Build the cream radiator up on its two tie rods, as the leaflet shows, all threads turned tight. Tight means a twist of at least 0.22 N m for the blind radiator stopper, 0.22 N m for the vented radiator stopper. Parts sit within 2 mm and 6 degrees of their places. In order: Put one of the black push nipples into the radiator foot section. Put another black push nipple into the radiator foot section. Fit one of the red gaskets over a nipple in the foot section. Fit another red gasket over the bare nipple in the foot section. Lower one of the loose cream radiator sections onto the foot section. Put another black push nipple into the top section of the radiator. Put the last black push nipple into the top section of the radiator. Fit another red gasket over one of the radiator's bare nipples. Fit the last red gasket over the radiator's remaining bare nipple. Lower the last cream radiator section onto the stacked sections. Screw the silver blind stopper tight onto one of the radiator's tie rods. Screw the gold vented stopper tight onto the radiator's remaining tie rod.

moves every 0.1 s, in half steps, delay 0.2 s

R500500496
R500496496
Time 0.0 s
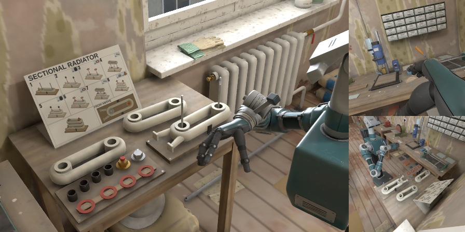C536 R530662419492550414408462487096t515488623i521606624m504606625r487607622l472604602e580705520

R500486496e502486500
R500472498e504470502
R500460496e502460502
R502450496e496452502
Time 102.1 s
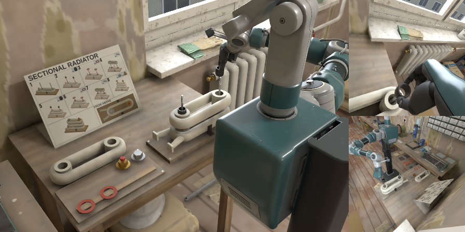C536 R543675567481598501506500600017t515523624i515566625m507545563r490542556l478542551e625633502

hold
hold
hold
R498498496
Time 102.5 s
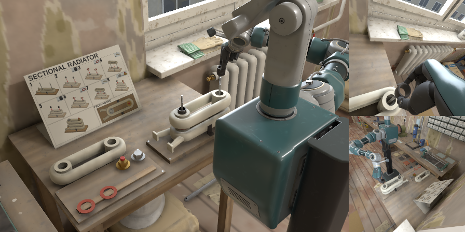C536 R544675567481598501506500600017t515523624i515566625m507545563r490542556l478542551e625633502

hold
R498498496
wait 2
R500510496
R500526498t502516496r500501499
R500548498
R498562498
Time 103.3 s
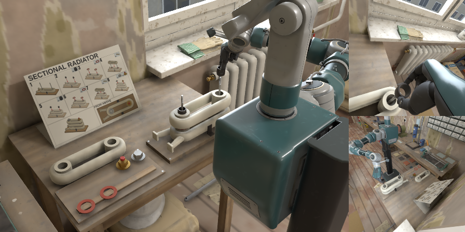C536 R544676567481598501506500600017t515523624i515566625m507545563r490542556l478542551e625633502

R498564498
R500558498
R500546498
R500534498
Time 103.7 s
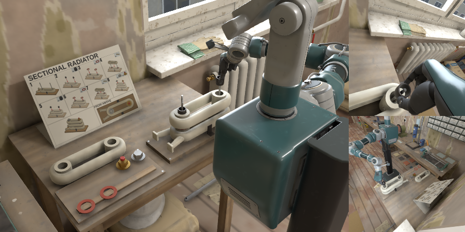C536 R543688568481598501506500600017t516524624i515566625m507545563r490543556l478542551e625636501

R500516498
hold
R498498496
hold
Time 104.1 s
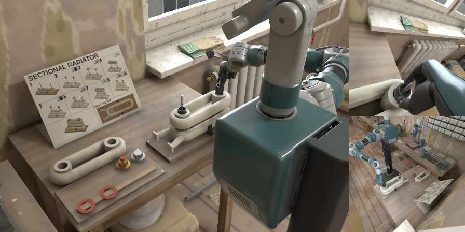C536 R544696568481598501506500600017t516524624i515566625m507545563r490543556l478542551e624638501

hold
R500502496
R500508496
R500510496
R498510496
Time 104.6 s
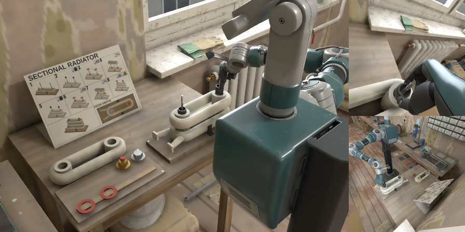C536 R543696567481598501506500600017t516524624i515566625m507545563r490543556l478542551e624638501

R498510498
R500510498
R500510496
R500510496
